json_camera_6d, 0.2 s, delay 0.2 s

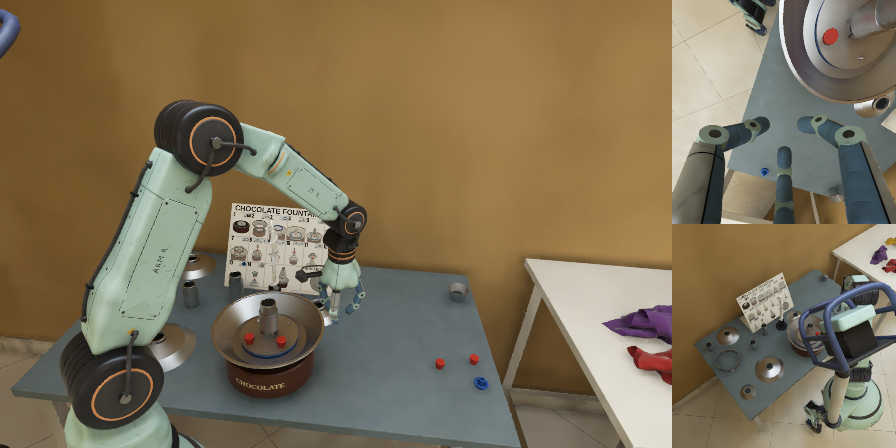R 5 204 971, -5 88 47, 21 -45 87, 38, tips 0 -27 146, 23 13 146, -23 14 147. Base. Camera 913, 4 -88 -47
{"arm": {"position": [0.005, 0.204, 0.971], "rotation": [-0.978, -0.136, 0.161, 0.206, -0.452, 0.868], "gripper": 0.038, "thumb": [0.000, -0.027, 0.146], "index": [0.023, 0.013, 0.146], "middle": [-0.023, 0.014, 0.147]}, "base": [0.000, 0.000, 0.000]}

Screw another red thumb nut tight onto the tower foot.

{"arm": {"position": [0.078, 0.206, 0.947], "rotation": [-0.877, -0.248, 0.412, 0.480, -0.396, 0.783], "gripper": 0.037, "thumb": [0.000, -0.027, 0.146], "index": [0.023, 0.013, 0.146], "middle": [-0.023, 0.014, 0.147]}, "base": [0.000, 0.000, 0.000]}
